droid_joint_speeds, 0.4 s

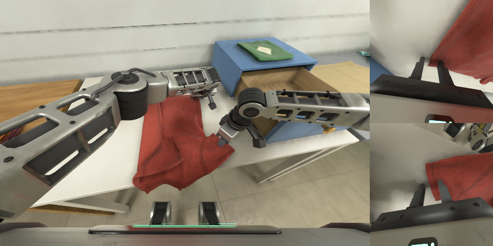R joints 76 49 -95 122 71 -77 32, 363 -154 796, 6 6 -100, -67 74 0, 33. L joints 79 -16 -103 37 59 -64 76, 618 -69 799, 53 10 -84, -18 98 0, 33. Torso joints 350. Base. Head 0 52. Camera 115 0 1217, 62 0 -78, 0 -100 0

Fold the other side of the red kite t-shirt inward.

[-0.01, -0.03, 0.00, 0.02, -0.03, -0.01, 0.05, 0.82, 0.01, 0.08, -0.01, 0.14, -0.03, -0.01, 0.06, 0.82, 0.000, 0.000, 0.000, 0.000, 0.00, 0.00]
